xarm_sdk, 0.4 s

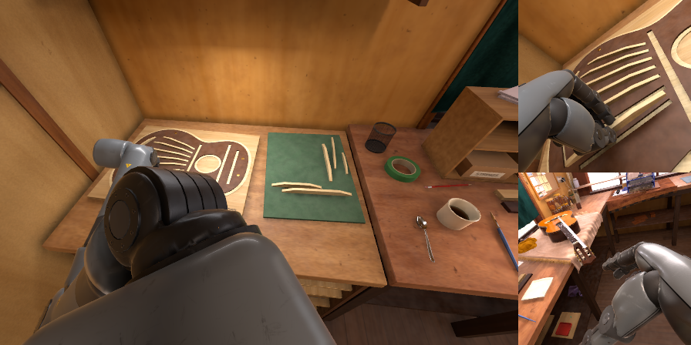R 416 -426 1244, 47 60 -65, 77 -64 -3, 96, tips 17 -13 122, 29 106 123, 6 107 125, -18 107 121. L -15 689 925, -2 6 -100, -32 -95 -5, 2, tips 17 -38 124, 24 -56 125, 6 -56 125, -13 -42 56. Base. Head 62 48. Camera 86 70 1477, 31 59 -75, 89 -46 0
right.set_servo_cartesian([416.4, -425.5, 1244.4, -177.2, -49.7, 48.1])
right.set_gripper_position(850)
right.move_thumb(16.8, -12.7, 121.9)
right.move_index(29.1, 106.0, 123.5)
right.move_middle(5.6, 107.0, 124.6)
right.move_ring(-18.0, 106.8, 121.1)
left.set_servo_cartesian([-14.7, 689.2, 924.8, -176.9, 2.3, -18.3])
left.set_gripper_position(17)
left.move_thumb(16.7, -37.8, 123.7)
left.move_index(24.3, -56.4, 124.9)
left.move_middle(5.6, -56.0, 124.9)
left.move_ring(-13.5, -42.1, 56.3)
base.move(0.0, 0.0, 0.0)
head.move(62.5, 48.3)

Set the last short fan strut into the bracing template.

right.set_servo_cartesian([416.8, -425.4, 1244.3, -177.2, -49.7, 48.1])
left.set_servo_cartesian([-14.6, 688.7, 916.5, -176.9, 2.8, -18.2])
left.set_gripper_position(0)
left.move_thumb(18.3, -51.5, 118.5)
left.move_index(23.8, -49.1, 122.1)
left.move_middle(5.6, -49.0, 121.8)
left.move_ring(-13.4, -42.1, 56.3)
base.move(-0.1, 0.1, 0.0)
